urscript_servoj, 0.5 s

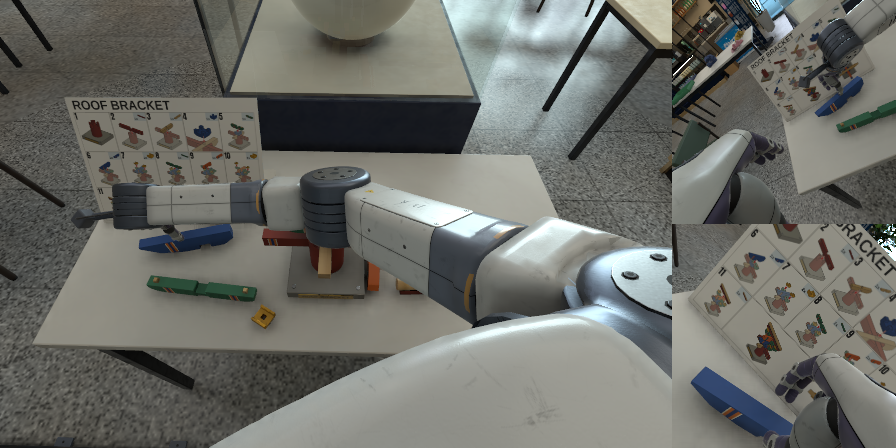R joints 61 -6 -80 53 23 -74 81, 653 74 829, 0 -1 -100, 97 -26 0, 40, tips 15 20 124, 24 75 126, 7 74 126, -10 40 66, -22 39 59. L joints 93 95 -92 130 -101 55 -161, 429 351 1044, 0 0 -100, -94 34 0, 96, tips 15 12 123, 21 -106 124, 4 -106 125, -13 -107 122, -28 -104 102. Torso joints 735. Base. Camera 114 -34 1436, 51 -27 -82, -47 -88 0
servoj([1.0667, -0.1021, -1.3942, 0.9187, 0.3932, -1.2950, 1.4091]) # right
rq_move(150) # right
set_thumb([0.015, 0.020, 0.124]) # right
set_index([0.024, 0.075, 0.126]) # right
set_middle([0.007, 0.074, 0.126]) # right
set_ring([-0.010, 0.040, 0.066]) # right
set_little([-0.022, 0.039, 0.059]) # right
servoj([1.6227, 1.6545, -1.6074, 2.2625, -1.7611, 0.9652, -2.8178]) # left
rq_move(0) # left
set_thumb([0.015, 0.012, 0.123]) # left
set_index([0.021, -0.106, 0.124]) # left
set_middle([0.004, -0.106, 0.125]) # left
set_ring([-0.013, -0.107, 0.122]) # left
set_little([-0.028, -0.104, 0.102]) # left
set_torso([0.735])
set_base([0.000, 0.000, 0.0000])

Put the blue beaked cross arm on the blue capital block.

servoj([1.0735, -0.1190, -1.4509, 0.8605, 0.4235, -1.2344, 1.4320]) # right
set_little([-0.021, 0.039, 0.059]) # right
servoj([1.6237, 1.6550, -1.6064, 2.2622, -1.7587, 0.9654, -2.8191]) # left
set_base([0.000, 0.000, -0.0002])
